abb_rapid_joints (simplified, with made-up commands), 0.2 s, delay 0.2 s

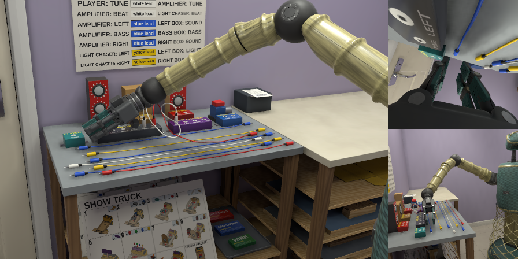R joints 119 16 22 70 53 -35 72, 1038 -84 60, 47 74 -48, -85 53 0, 28. Torso joints 526. Base. Camera 131 739 503, 51 -79 -34, -83 -55 3
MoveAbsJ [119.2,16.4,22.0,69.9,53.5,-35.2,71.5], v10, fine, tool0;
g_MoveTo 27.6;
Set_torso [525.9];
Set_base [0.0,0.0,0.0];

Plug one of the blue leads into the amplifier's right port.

MoveAbsJ [116.9,15.6,23.0,68.2,53.9,-34.5,70.8], v50, fine, tool0;
g_MoveTo 19.9;
